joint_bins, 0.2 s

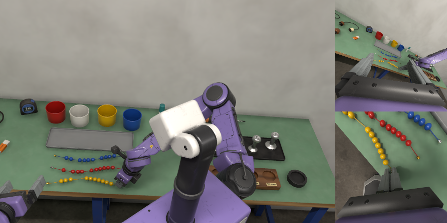R joints 114 37 41 122 53 50 59, 455 -132 26, 31 12 -94, 35 -94 0, 7. L joints 127 104 56 139 103 33 -13, 457 210 290, 63 -72 -30, -62 -70 36, 94. Torso joints 737. Camera -237 410 1209, 51 -54 -67, -65 -75 12

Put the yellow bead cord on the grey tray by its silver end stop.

132 123 134 124 138 132 123 0 128 128 128 128 128 128 128 255 128
